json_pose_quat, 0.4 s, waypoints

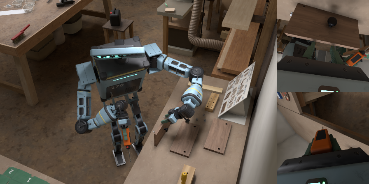R 496 -120 922, 69 -12 -71, -63 39 -67, 42. L 456 166 933, -54 -45 -71, 64 -77 0, 50. Base. Camera 1560 -361 2312, -70 22 -68, 35 94 -5
{"right": {"position": [0.496, -0.120, 0.922], "rotation": [0.281, -0.493, 0.783, -0.253], "gripper": 0.042}, "left": {"position": [0.456, 0.166, 0.933], "rotation": [0.131, 0.870, 0.312, -0.358], "gripper": 0.050}, "base": [0.000, 0.000, 0.000]}

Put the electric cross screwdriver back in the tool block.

{"right": {"position": [0.502, -0.135, 0.945], "rotation": [0.256, -0.306, 0.895, -0.197], "gripper": 0.032}, "left": {"position": [0.456, 0.166, 0.934]}}
